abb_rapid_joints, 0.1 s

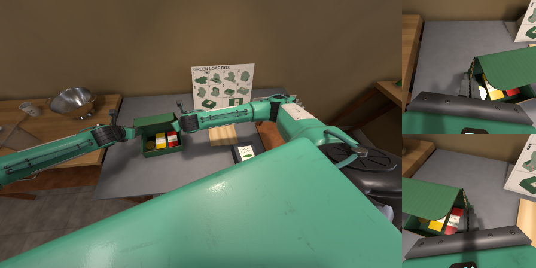R joints 56 36 -86 113 17 -72 72, 592 -89 167, 67 12 -73, 22 -97 5, 2. L joints 75 46 -104 107 31 -41 59, 635 148 168, 60 -32 -73, -52 -86 -5, 2. Torso joints 841. Base. Head -22 57. Camera 121 -27 758, 50 -21 -84, -38 -93 0
T_ROB_R: MoveAbsJ [56.2,36.1,-85.9,113.3,16.8,-71.7,71.7], vmax, fine, tool0;
T_ROB_R: g_MoveTo 2.4;
T_ROB_L: MoveAbsJ [74.7,45.7,-104.5,107.4,30.7,-41.0,58.7], vmax, fine, tool0;
T_ROB_L: g_MoveTo 2.4;
Set_torso [840.6];
Set_base [0.0,0.0,0.0];
Set_head [-22.2,57.0];

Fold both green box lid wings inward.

T_ROB_R: MoveAbsJ [50.8,28.6,-85.0,111.5,3.6,-86.7,87.4], vmax, fine, tool0;
T_ROB_R: g_MoveTo 3.1;
T_ROB_L: MoveAbsJ [63.9,42.5,-96.9,111.0,11.2,-58.2,81.5], vmax, fine, tool0;
T_ROB_L: g_MoveTo 3.4;
Set_base [0.0,0.1,0.0];
Set_head [-22.1,56.9];
